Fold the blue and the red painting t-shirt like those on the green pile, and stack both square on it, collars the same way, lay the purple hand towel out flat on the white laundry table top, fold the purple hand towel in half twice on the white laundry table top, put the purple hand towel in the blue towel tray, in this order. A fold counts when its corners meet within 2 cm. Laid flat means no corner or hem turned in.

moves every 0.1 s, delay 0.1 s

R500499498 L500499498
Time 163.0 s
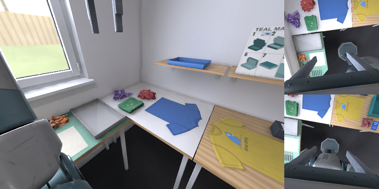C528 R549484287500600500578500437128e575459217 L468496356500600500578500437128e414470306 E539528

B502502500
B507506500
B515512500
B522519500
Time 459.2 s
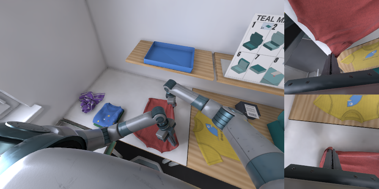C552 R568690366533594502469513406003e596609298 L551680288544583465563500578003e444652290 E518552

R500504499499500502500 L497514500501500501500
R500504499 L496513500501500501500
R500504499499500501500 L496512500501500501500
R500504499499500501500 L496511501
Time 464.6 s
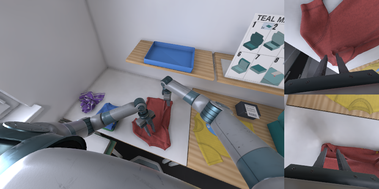C552 R559693375526597500473507404040e584607303 L517693309531589465575500566035e419643300 E518552

R501479498508481497500 L478474513504510503500
R500481496508479496500 L476474515505511504500
R499483493508479496500 L475474516505511504500
R498486490508480496500e527496490 L476476516504511504500
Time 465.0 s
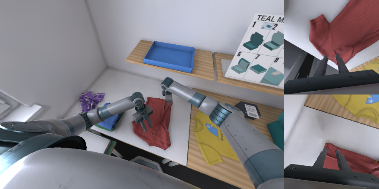C552 R559687375528595515495517402040e593607301 L510684314524591467582499558035e415639306 E518552

R498490487507483497500 L478479515504510503500
R497493487505486498500 L482483513503508503500e494484519
R498496488504489498500 L486487510503506502500e493485518
R498497489503492498500 L490490508502505502500e494485517
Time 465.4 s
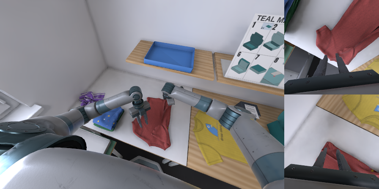C552 R559684371527592528515525404040e602606297 L502678319518593469588500548035e412633313 E518552

R499498492502495499500 L493494504
hold
hold
hold
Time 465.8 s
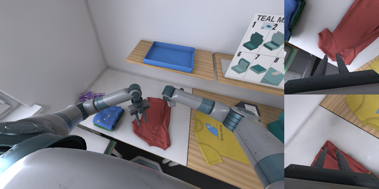C552 R558683369526591532521527406040e605606295 L500676321515594469589500545035e410630317 E518552

hold
R502500499500498500460 L501499499501500500465
R503500498499496501500 L501500499502501500500
R504499497499494501500 L501501498
R504499496499492502500 L501502498503502500500
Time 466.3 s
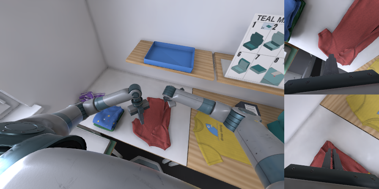C552 R559684369525591532524526406000e606606295 L500676321515594470589500545000e411630317 E518552

R503499495499491502500 L501503498503502500500
R504500495498489502500 L501503498504502500500
R505500494498488502500 L502505497505502500500
R505500493498486503500 L502506497506503500500
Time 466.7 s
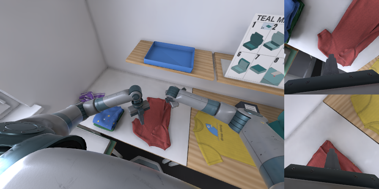C552 R560684368520592533533525409000e610605293 L500677321515595473590498543000e410630316 E518552

R505501492497484503500e520491492 L502508497506503500500
R505502491497482504500e521490491 L502509498507504500500
R504502490497480504500 L502512498507504500500
R503503489496478504500 L502513498508504499500
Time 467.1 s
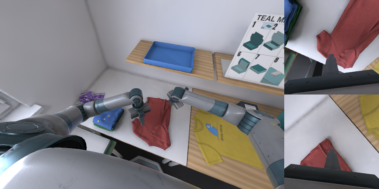C552 R561684365510594533549524416000e617603290 L501680320514597480592495539000e411631315 E518552

R502504488496477504500 L502515497508504499500
R501505487496477505500 L502517498509504499500
R499505487496477505500 L502517499509504500500
R498505488496478505500 L502518498508504500500
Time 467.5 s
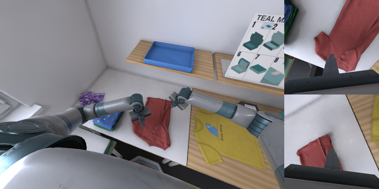C552 R562686362498596529568523431000e623600286 L502686320514598488594491534000e410632313 E518552

R497506489497479504500e508492497 L503518498507504500500
R496508489497480504500 L502518498505503500500
R496511489499481504500 L502517498
R495515490500483504500 L501517498
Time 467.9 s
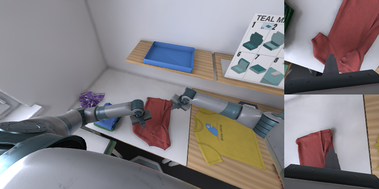C552 R561689358486596524582524449000e627598284 L503692320513599495595489529000e410634311 E518552

R494518490500485504500 L501516498
R495520491501487503500 L501515498
R495518493501489503500 L501513498
R496517494501491502500 L501511498
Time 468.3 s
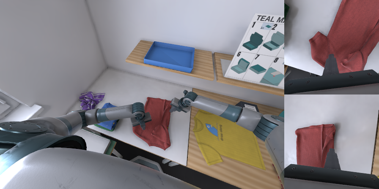C552 R559695355479595521589528464000e627600283 L503698319513599495595489529000e411636309 E518552

R496514495501492502500 L501509499
R496512495501494502500 L501508499
R498508496500496501500
hold
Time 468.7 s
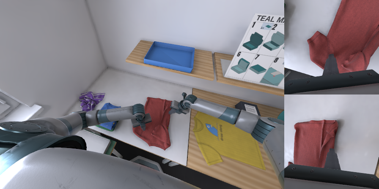C552 R558700354474595520591530472000e627602281 L504701319513599496595489529000e411637307 E518552

R499500499500499500500
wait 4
R499499499
hold
hold
R499499498 L499500498
R498500497 L498500497
R497500495500501500500 L497501496
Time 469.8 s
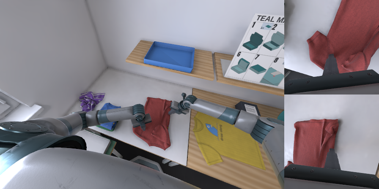C552 R558701354474595519591531473000e626603281 L504702319513599496595489529000e411637307 E518552

R497500494 L496501495500501500500
R496500492500501500500 L495501494
R496500491500501500500 L494501494500502500500
R494500489500502500500 L493501493
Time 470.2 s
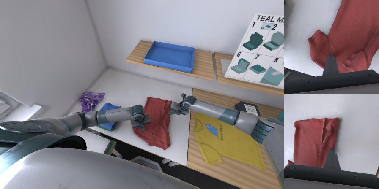C552 R557701352474595519591531473000e626603281 L502702318513599495595489528000e410637306 E518552

R493500487500502500500 L492501491500502500500
R493500485500502500500 L491501489500502500500
R493501484500502500500 L490501488500502500500
R492501484500502500500 L489501488500502500500
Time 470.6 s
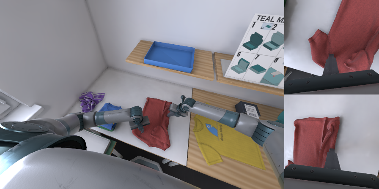C552 R555702348475595520591531470000e627605279 L500703315513599495596489526000e407637305 E518552

R491501483500503500500 L489501488500503500500
R491500483 L489501488500503500500
R492500484500503500500 L489501488500503500500
R492501486 L490501489
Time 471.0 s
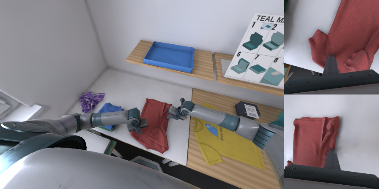C552 R552702343475595521590531468000e628607276 L497703312513599495597488523000e404636303 E518552

R493501487500502500500 L491502490500502500500
R494501489 L492501491
R495501490500501500500 L493501493
R496501492500501500500 L494501494500501500500
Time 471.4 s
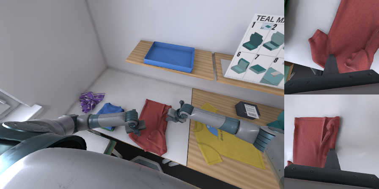C552 R550702339476595521589531466000e628609274 L494703309513599495597488521000e401636302 E518552

R497501493 L496501495
R498501494 L497501496
L498501497
hold
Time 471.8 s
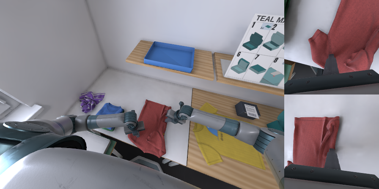C552 R549702337476595522588531465000e628610273 L493703307513599495597488520000e399635301 E518552

hold
hold
L500495499500500500510
L500491500
L500486501
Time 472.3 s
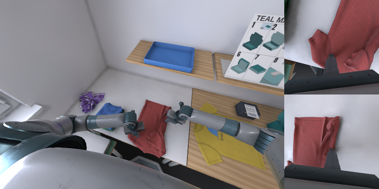C552 R549702337476595522588531465000e628610273 L492703307513599495597488520000e399635301 E518552

L500484502
L502484503500501499500
L503485505500502497504
L505485509501503495500
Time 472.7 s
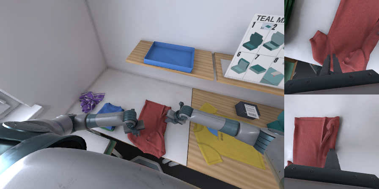C552 R549702337476595522588531465000e628610273 L493698307514599495597488520010e399634302 E518552

L507485513502504493504
L511484519503504491500
L514483525503505489504
L517482533503505488500
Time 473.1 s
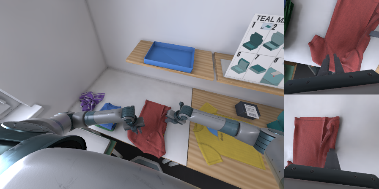C552 R549702337476595522588531465000e628610273 L495693312520598496597481516018e397632304 E518552

L519483539504506487504
L523484545504506486500
L525486549504507485504e499486517
L527488550504507484500e501488517
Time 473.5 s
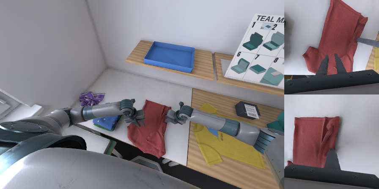C552 R549702337476595522588531465000e629610273 L501688324534594498594466508026e395628308 E518552

L527491549504508484500
L528496546502509484500
L528499545500509484504
L529502543499510485500
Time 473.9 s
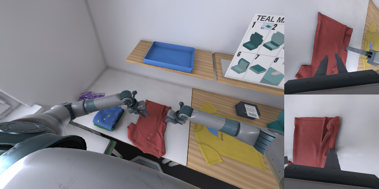C552 R549702337476595522588531465000e629610273 L510685341550587497587450498030e396624314 E518552

L530503542499510485500
L531505537499510486500
L530505534499509487500
L529506529499508488500
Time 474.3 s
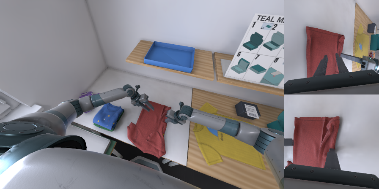C552 R549702337476595522589531465000e629610273 L520686355563577489576436490034e404625319 E518552

L527506525499507489503
L525506519499506492500
L523506515499505494500
L522506511500504496500
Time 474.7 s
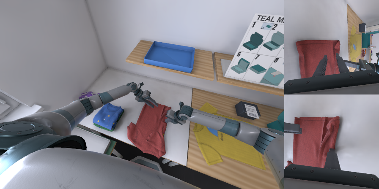C552 R549702337476595522588531465000e628610273 L529689364571567481566426484037e417627323 E518552

L521506509500503497500
L519506507500503497500
L517506505500503498500
L515505504500502498500
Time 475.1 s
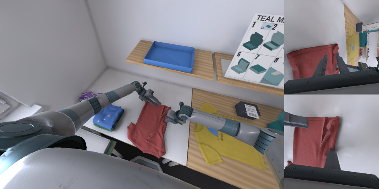C552 R549702336476595522588531465000e628610273 L536691368573564477561423482037e427628325 E518552

L514503503500502498500
L509502501
hold
hold
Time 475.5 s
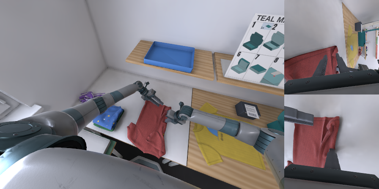C552 R549702336476595522588531465000e628610273 L541693369574562475559421481037e434628326 E518552

hold
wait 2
L499500500
hold
L499499500
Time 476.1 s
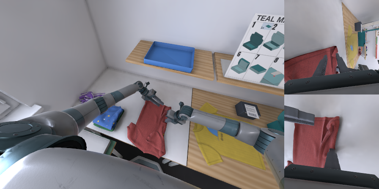C552 R549702336476595522588531465000e628610273 L541693369574562475559421481037e435628326 E518552

hold
hold
L499499499
L502499498500500501463
L507499495501499502500
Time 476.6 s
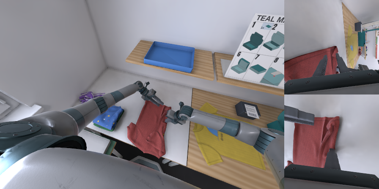C552 R549702336476595522588531465000e628610273 L541693369574562475559421481037e435628326 E518552

L514499492501499504500
L520500488502498506500
L524500486503498508500
L526501486504497510500e515494507
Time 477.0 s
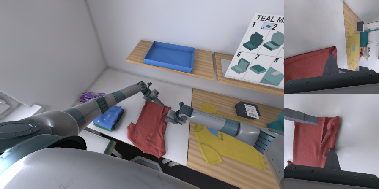C552 R549702336476595522588531465000e628610273 L546693367571566477563425481000e436628326 E518552

L523505487503498509500
L517512490
L510518492501499503500
L505517495
